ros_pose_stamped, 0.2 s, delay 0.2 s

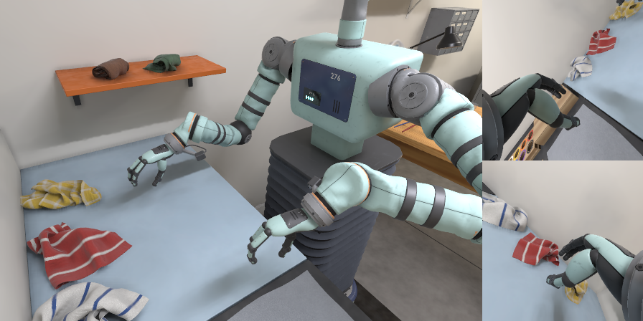R 573 -150 934, 42 0 -91, 91 0 42, 44, tips 13 11 105, 18 68 105, 3 68 106. L 462 241 967, 24 -7 -97, -94 25 -25, 52, tips 12 -7 105, 18 -71 106, 4 -72 105. Base. Camera 729 511 1414, -49 -69 -53, -82 56 3
right_pose: {position: {x: 0.5725, y: -0.1505, z: 0.9336}, orientation: {x: 0.689, y: 0.693, z: 0.151, w: 0.149}}
right_gripper: {position: 0.0439}
right_thumb: {thumb_x: 0.0126, thumb_y: 0.0113, thumb_z: 0.1046}
right_index: {index_x: 0.0176, index_y: 0.0678, index_z: 0.1053}
right_middle: {middle_x: 0.0034, middle_y: 0.0679, middle_z: 0.1056}
left_pose: {position: {x: 0.4622, y: 0.2405, z: 0.9672}, orientation: {x: -0.605, y: 0.786, z: -0.100, w: 0.076}}
left_gripper: {position: 0.0519}
left_thumb: {thumb_x: 0.0124, thumb_y: -0.0072, thumb_z: 0.1046}
left_index: {index_x: 0.0182, index_y: -0.0713, index_z: 0.1056}
left_middle: {middle_x: 0.0035, middle_y: -0.0720, middle_z: 0.1053}
base: {forward: 0.0000, left: 0.0000, turn_left: 0.000}

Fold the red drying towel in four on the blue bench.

right_pose: {position: {x: 0.5724, y: -0.1506, z: 0.9024}, orientation: {x: 0.689, y: 0.692, z: 0.151, w: 0.150}}
right_gripper: {position: 0.0440}
right_thumb: {thumb_x: 0.0124, thumb_y: 0.0108, thumb_z: 0.1046}
right_index: {index_x: 0.0176, index_y: 0.0676, index_z: 0.1053}
right_middle: {middle_x: 0.0033, middle_y: 0.0682, middle_z: 0.1055}
left_pose: {position: {x: 0.4621, y: 0.2406, z: 0.9366}, orientation: {x: -0.605, y: 0.786, z: -0.100, w: 0.076}}
left_gripper: {position: 0.0522}
left_thumb: {thumb_x: 0.0124, thumb_y: -0.0069, thumb_z: 0.1046}
left_index: {index_x: 0.0181, index_y: -0.0706, index_z: 0.1056}
left_middle: {middle_x: 0.0036, middle_y: -0.0722, middle_z: 0.1053}
